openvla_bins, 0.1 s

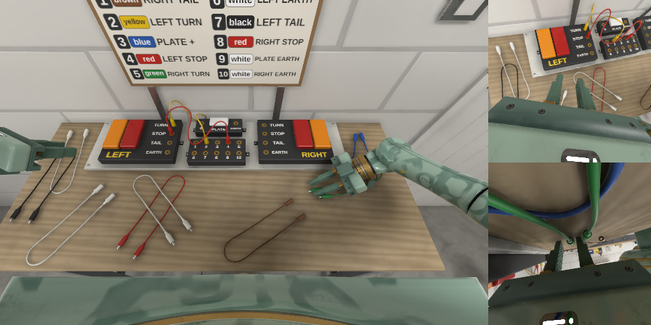R 215 74 653, -80 45 40, 20 83 -53, 26. L -396 -29 481, 25 -4 97, 91 36 -22, 26. Base. Head 0 57. Camera 605, 0 -54 -84

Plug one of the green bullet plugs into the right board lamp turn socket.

128 128 128 128 128 128 62 128 128 128 128 128 128 60 128 128 128 128 128
